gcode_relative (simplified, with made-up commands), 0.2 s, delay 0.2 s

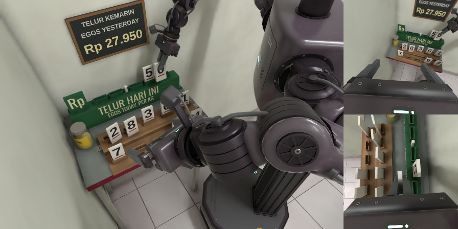R 504 -175 214, 34 31 -89, 66 -75 0, 9. L 388 348 421, 63 -46 -63, -62 -78 -4, 110. Base. Camera 294 621 809, 14 -65 -74, -99 -17 -4

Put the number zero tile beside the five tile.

T1 G91 G1 X1.4 Y-19.4 Z0.0 A0.2 B0.0 C-0.4 S0.0
